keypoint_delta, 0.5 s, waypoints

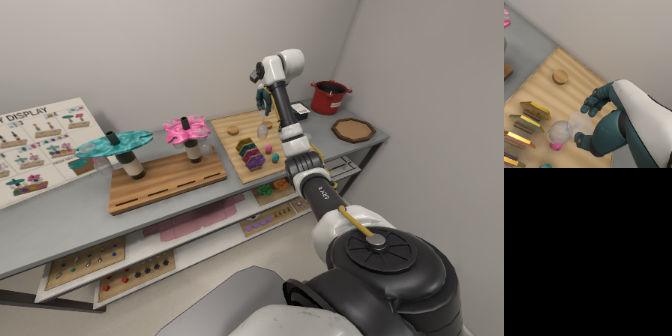R 60 363 657, 1 100 1, -39 -1 92, 32, tips 15 22 124, 24 68 125, 6 70 126, -10 43 56, -22 42 51. Base. Head -35 45. Camera 622, 2 74 67, 100 -3 0

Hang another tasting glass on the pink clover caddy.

R337513388500501516495501480t501511498i499498499m500494498r500500500l500500500 B500500500
